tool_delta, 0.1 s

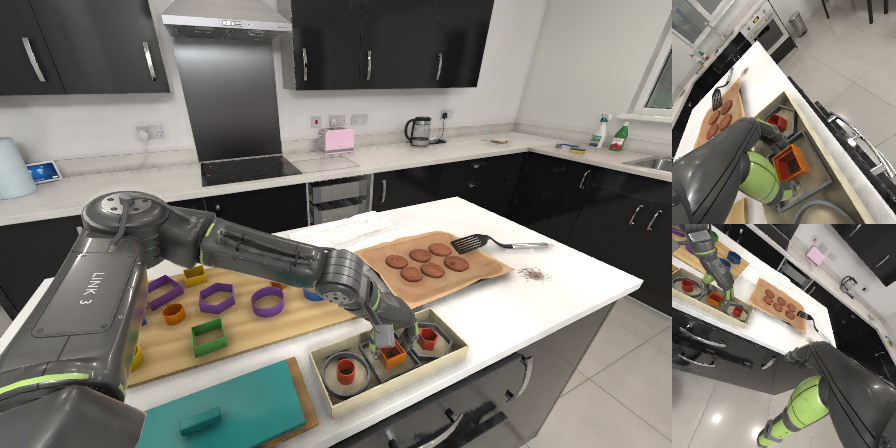R 417 244 153, 0 100 0, -16 0 99, 96, tips 15 -12 123, 21 106 124, 4 106 125, -13 107 122, -28 104 102. L 103 459 371, -2 100 3, -92 -1 -39, 38, tips 15 -20 125, 24 -73 125, 6 -73 125, -10 -43 56, -22 -41 51. Base. Camera 1441, 0 46 89, 100 0 0

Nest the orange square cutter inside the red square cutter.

R500500500t500500500 L501500503500500500485t501490498i500505499m499505499r500500500l500500500 B500500500
